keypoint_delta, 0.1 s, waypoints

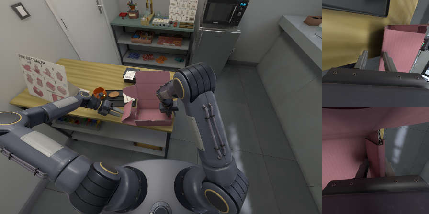R 74 688 427, 24 97 0, 97 -24 1, 35. L -267 667 423, 74 67 0, 67 -74 0, 40. Base. Head 0 54. Camera 717, 0 81 58, 100 0 0

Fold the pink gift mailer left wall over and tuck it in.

R504507500502499500494502500 L519501500521451500536473500 B500500499 E500499
